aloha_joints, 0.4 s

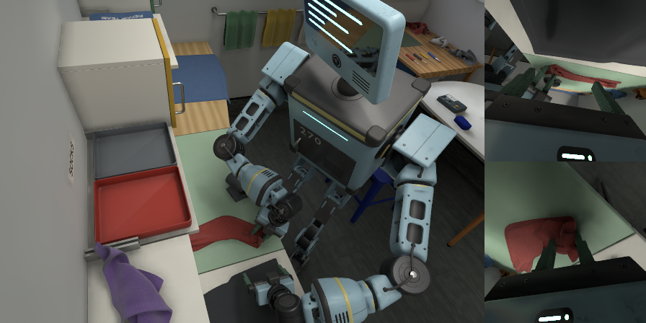R joints 75 4 -89 97 36 -105 66, 386 16 23, 27 -22 -94, -36 88 -31, 36. L joints 87 34 -83 68 123 -76 -97, 502 134 79, -36 -66 -67, 88 -48 0, 110. Torso joints 443. Base. Camera 854 272 1012, -51 -42 -75, -72 69 10
[1.513, 0.598, -1.447, 1.186, 2.145, -1.320, -1.699, 1.00, 1.302, 0.074, -1.558, 1.696, 0.636, -1.839, 1.145, 0.33, 0.443, 0.000, 0.000, 0.000]

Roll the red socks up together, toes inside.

[1.513, 0.598, -1.447, 1.186, 2.145, -1.320, -1.698, 1.00, 1.298, 0.067, -1.560, 1.687, 0.631, -1.836, 1.146, 0.19, 0.443, 0.000, 0.000, 0.000]
